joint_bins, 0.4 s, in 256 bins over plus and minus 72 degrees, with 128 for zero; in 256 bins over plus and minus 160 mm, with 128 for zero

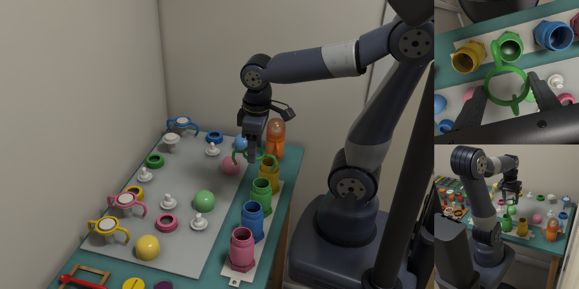R joints -4 -4 112 0 71 -6, 313 18 198, 1 0 -100, -18 98 0, 59. Torso joints 478. Base. Camera -20 899 883, 37 -73 -58, -90 -44 -1

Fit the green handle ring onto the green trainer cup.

123 131 146 128 107 133 126 128 128 128 128
